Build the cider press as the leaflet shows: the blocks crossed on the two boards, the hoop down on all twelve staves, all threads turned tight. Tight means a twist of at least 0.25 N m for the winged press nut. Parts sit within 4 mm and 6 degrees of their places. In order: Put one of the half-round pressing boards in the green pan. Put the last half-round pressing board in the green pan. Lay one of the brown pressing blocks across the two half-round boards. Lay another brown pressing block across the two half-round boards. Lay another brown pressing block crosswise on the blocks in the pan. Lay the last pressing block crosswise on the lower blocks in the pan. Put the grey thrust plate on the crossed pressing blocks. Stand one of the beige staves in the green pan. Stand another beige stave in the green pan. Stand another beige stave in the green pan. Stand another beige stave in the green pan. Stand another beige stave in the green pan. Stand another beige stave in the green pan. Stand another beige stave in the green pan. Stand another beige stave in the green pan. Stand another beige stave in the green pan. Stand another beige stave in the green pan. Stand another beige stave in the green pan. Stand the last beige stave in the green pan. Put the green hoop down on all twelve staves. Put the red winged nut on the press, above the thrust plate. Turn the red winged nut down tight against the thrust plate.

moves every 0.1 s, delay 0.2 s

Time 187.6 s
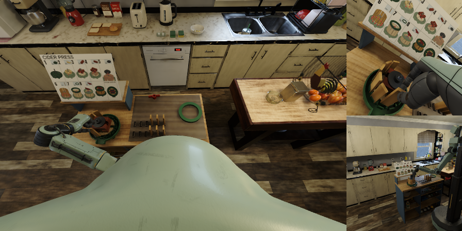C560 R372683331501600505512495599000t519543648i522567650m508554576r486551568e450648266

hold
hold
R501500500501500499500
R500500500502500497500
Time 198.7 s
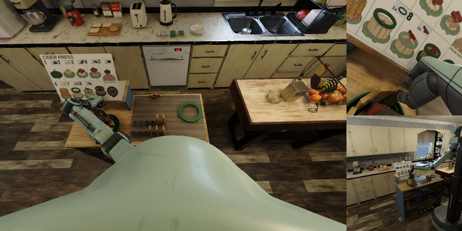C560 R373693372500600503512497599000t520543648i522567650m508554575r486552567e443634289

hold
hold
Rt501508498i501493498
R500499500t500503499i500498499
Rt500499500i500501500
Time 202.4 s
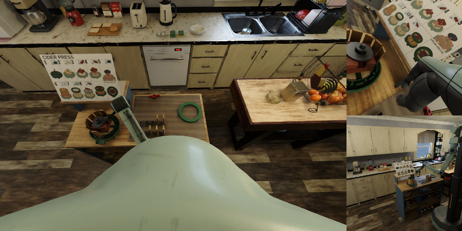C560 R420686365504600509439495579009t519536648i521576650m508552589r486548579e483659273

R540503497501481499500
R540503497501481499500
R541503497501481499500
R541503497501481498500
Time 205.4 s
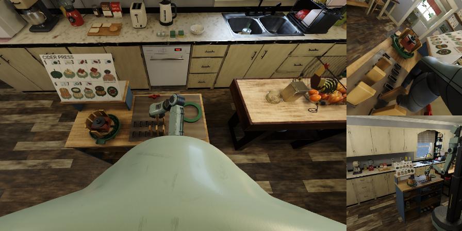C560 R473700362495598517400494504009t519536648i521576650m508552589r486548579e503661272

R500501500t500504500i500496500
hold
Rt500504500i500495500
Rt500504500i501495500
Ri501495500
Rt500504500i501495500
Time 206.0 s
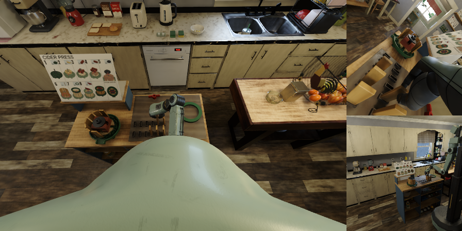C560 R473700362495598517400494504003t519540648i521572650m508552590r486548579e503661272

Rt500499500i500499500
Rt500503499i500496499m500500499
Rt501507497i501492497m500500497r500500497
Rt501511496i501490496m500500496r500500496
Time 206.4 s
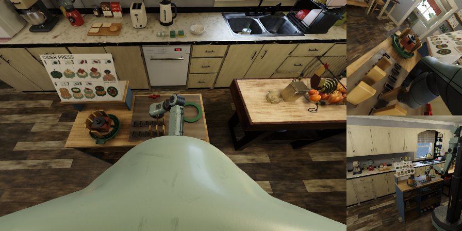C560 R473700362495598517400494504000t519542649i522569651m508552590r486548579e503661272

R499498500t501510497m500500496
R498486499t501511497i502491497m500500496r500500496
R495475498501502500500m500500496
R480472494500507500500m500500496r500500497
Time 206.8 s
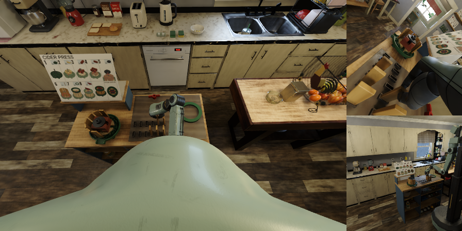C560 R472700362495598517400494504000t520543648i522567650m508552586r486548576e503661272

R464476489500513500500t501509498i501490497m500500496r500501497
R454480486500516500500
R451483484500517501500m500500496r500501497
R450484484500517501500
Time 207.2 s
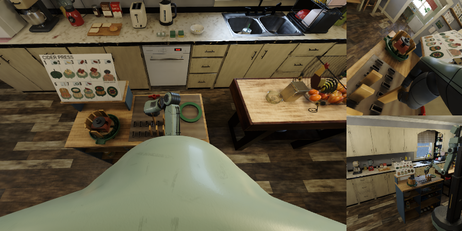C560 R464689359497598518401494514000t519544648i522568650m508552581r486549572e500662268

R451484485500517501500m500501497r500501497
R452484485501517501500
R452485485501517501500
R452485485500516501500m500501499r500502499
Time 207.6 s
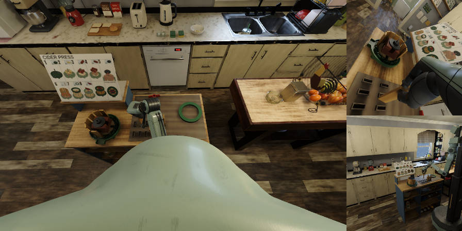C560 R443682353502598517408495540000t519544648i522568650m508553577r486550569e496663262

R453485486500516501500
R452484486501517501500
R451485485500517501500
R450484485500517501500
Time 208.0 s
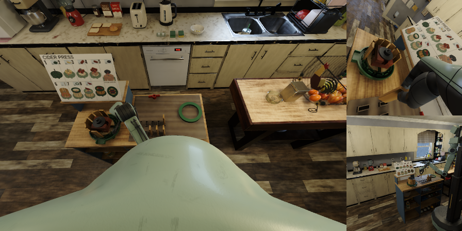C560 R422675346506598517421494562000t519544648i522568650m508554576r486552567e490663262

R450484485500517501500
R451484485500517500500
R452485485500516500500
R460499488500513501500
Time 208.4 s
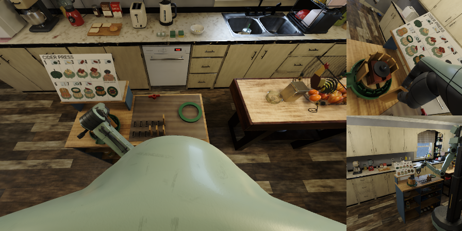C560 R400669339509598515441493580000t519544648i522568650m508554576r486552567e475659266

R472518491500510500500
R487534495500505500500
R497540499
R502538500
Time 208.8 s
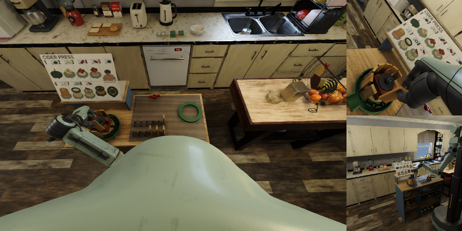C560 R383669334513598513459494591000t519544648i522568650m508554576r486552567e461654267

R501531500
R501520500
hold
hold
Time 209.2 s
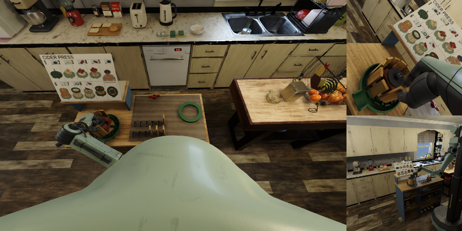C560 R382685333513598513460494591000t519544648i522568650m508554576r486552567e464656264

hold
R500505501
R499511502499501500500
R499514501
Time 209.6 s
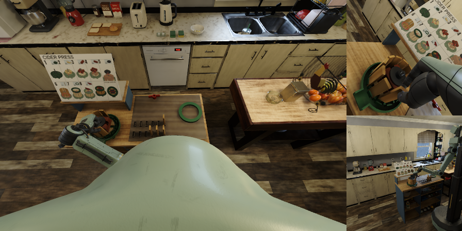C560 R382687334512598513460493591000t519544648i522568650m508554576r486552567e465656264

R500514500
R501515500
R501514500
R500508500500500500500
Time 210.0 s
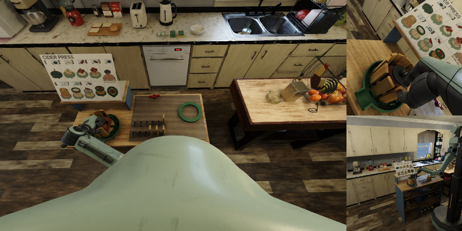C560 R382692334513598512460494592000t519544648i522568650m508554576r486552567e466657264

hold
hold
Rt501507498i501493498
R500500500t500502499i500498499
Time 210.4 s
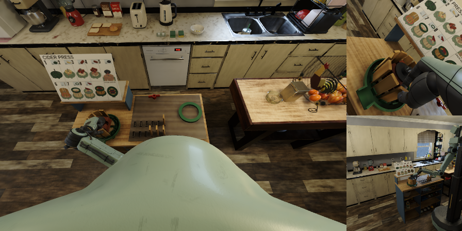C560 R382696334513598512460494592000t519544648i522568650m508554576r486552567e466657263

Rt500499500i500501500
R500500500
Rt500499500i500501500
R500498500t500499500i500501500
R501487501t500497500i499503500
R504476503500498500500t500494500i499507500m500498503r500498503
R518475511501494499500m500499504r500497507
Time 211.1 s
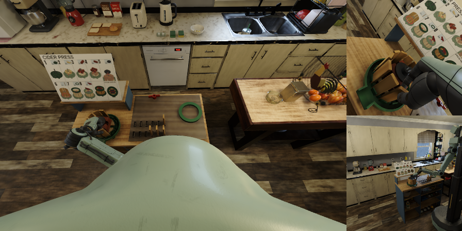C560 R382695334513598512460494592002t519541649i522570650m508554576r486552567e466657263

R532482520501489498500t501497500m500499509r500497508
R542491526501486498500m500500505r500498508
R546498527501485498500m500497506r500499506
R547502524501485498500m500499505r500500504
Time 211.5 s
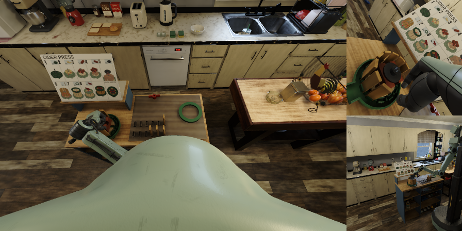C560 R392686341513598515449494586009t519536649i521577650m508553582r486549574e471658265

R547502522502485498500
R548502520502484498500
R549502519502484498500m499501502
R550503517503485498500
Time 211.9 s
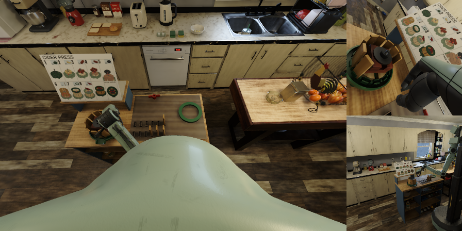C560 R412686351511597520430494572009t520536648i521577650m508551588r486548579e484662263

R551503515503485498500
R551503512502484498500
R551502510502484499500
R552503509502484499500
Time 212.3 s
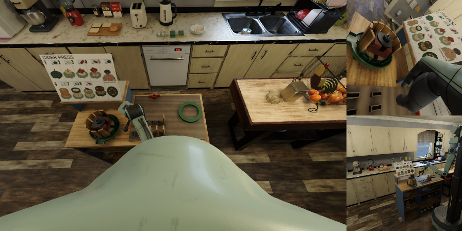C560 R434687358508596526415493552009t520536648i521577650m508552589r486549579e493663260

R553503507502484498500
R554503505502485498500
R553503503502485499500
R552503501502485499500
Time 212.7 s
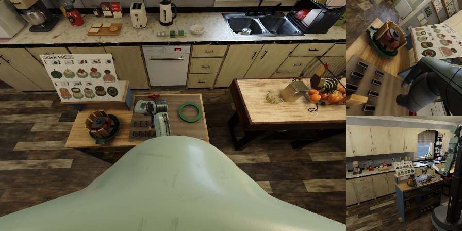C560 R457688362502595531405492530009t520536648i521577650m508552589r486549579e498664260

R551504499502486498500
R540507498501489498500
R527510498500492499500
R513507499
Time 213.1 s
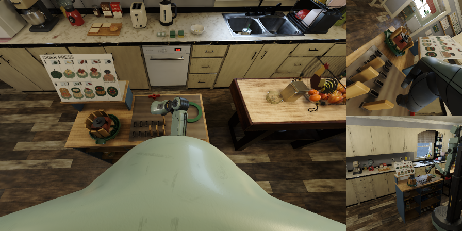C560 R479689362495594535401492508009t520536648i521577650m508552589r486549579e503663263

hold
hold
hold
R500509500
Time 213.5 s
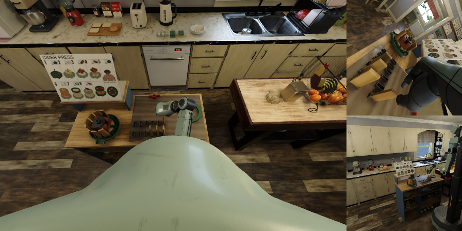C560 R484692362493594535400492503009t520536648i521577650m508552589r486549579e505663265

R500518500500500499500
R500521500
R500517500
R500509500
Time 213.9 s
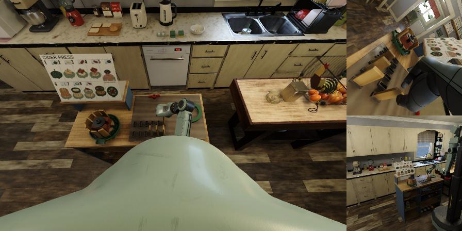C560 R484697362495594534400493503009t520536648i521577650m508552589r486549579e504663264

R500503500
hold
hold
R500500500t500501500i500497500
Rt500504500i501494500
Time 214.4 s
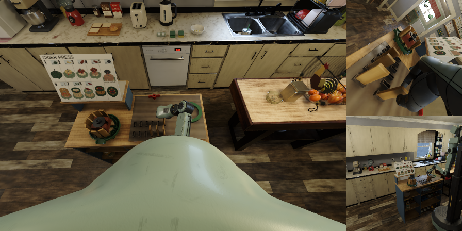C560 R484700362495594534400493503009t520536648i521577650m508552589r486549579e504663263

hold
Rt500504500i501494500
Rt500504500i501494500
Ri500494500
Rt499504500i500494500
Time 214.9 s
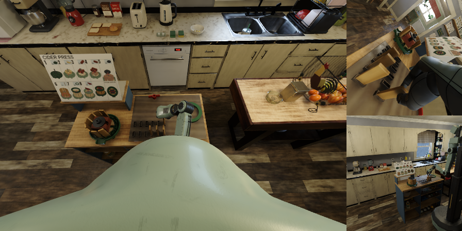C560 R484700362495594534400493503002t520540649i522571650m507552589r486549579e504663263

Rt500502499i500496498
Rt501507498i502493497m501500498r500500498
R500499500t502511496i502489495m501500496r500500496
R499488500500499500500i502490496
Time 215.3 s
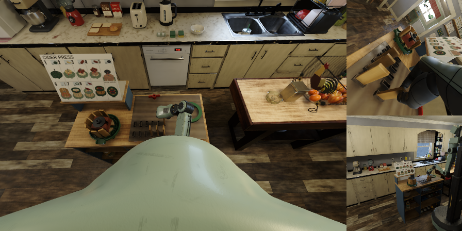C560 R484700362495594534400493503000t519541649i522567651m507552589r486549579e504663263

R495477501500498500500t501511497i501489497m500500496r500500496
R480476502500494500500m500500496r500500497
R464482503499490500500m500500496r500500497
R454488504499487500500i502489496m500500496r500501497
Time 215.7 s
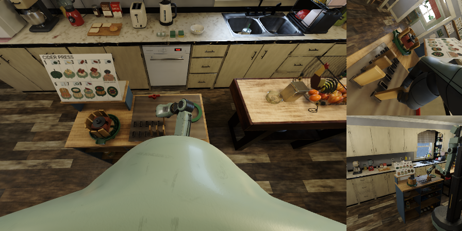C560 R483695362494594535400493502000t520543648i522567650m508552585r486549575e504663264

R450492504500486501500
R450493504500486501500m500500496r500501497
R451493504500486501500
R450493504500486501500m500501497r500501497
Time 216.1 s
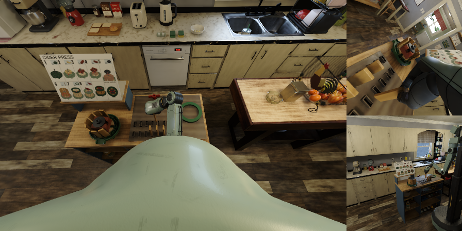C560 R464689363488594533402494484000t519542648i522566651m508552580r486549571e501661272

R450494504500486501500
R450494504500485501500
R450493504500485501500t502511497m500501499r500501499
R450493504500486501500
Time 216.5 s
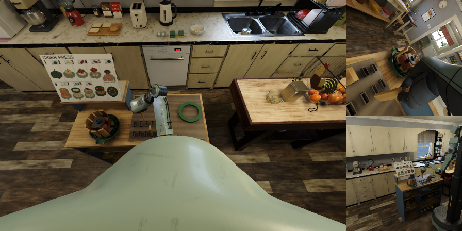C560 R442686365482594529407493463000t519542648i522566650m508553577r486550568e494657283

R450493505500486501500
R450493505500486501500
R449493505500486501500
R450493504500486501500
